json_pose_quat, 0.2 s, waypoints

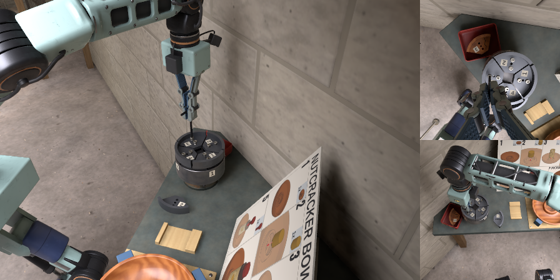R 496 283 191, 0 0 -100, 88 -48 0, 4. Base. Camera 670 -415 674, -14 77 -62, 99 16 -1
{"arm": {"position": [0.496, 0.283, 0.191], "rotation": [0.001, 0.859, 0.512, 0.000], "gripper": 0.004}, "base": [0.000, 0.000, 0.000]}

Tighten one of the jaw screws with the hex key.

{"arm": {"position": [0.496, 0.284, 0.189], "rotation": [-0.002, 0.956, 0.293, 0.001], "gripper": 0.000}}
